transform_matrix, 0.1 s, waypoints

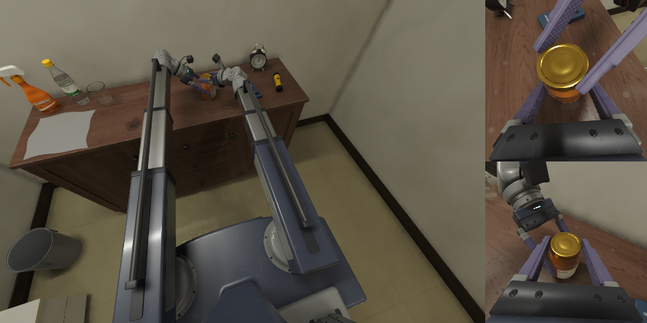R 855 -95 109, 79 45 -42, 49 -87 0, 59. L 858 -93 42, -13 -70 -70, -98 19 -1, 71. Camera 26 -21 655, 49 -16 -86, -30 -95 0
right matrix: 0.363 0.491 0.792 0.855 0.205 -0.871 0.446 -0.095 0.909 0.000 -0.417 0.109; gripper: 0.059
left matrix: -0.133 -0.983 -0.128 0.858 -0.685 0.185 -0.705 -0.093 0.716 -0.006 -0.698 0.042; gripper: 0.071

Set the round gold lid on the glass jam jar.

right matrix: 0.404 0.272 0.873 0.854 0.112 -0.962 0.249 -0.095 0.908 -0.003 -0.419 0.108; gripper: 0.050
left matrix: -0.129 -0.984 -0.126 0.858 -0.689 0.180 -0.702 -0.093 0.713 -0.004 -0.701 0.041; gripper: 0.061
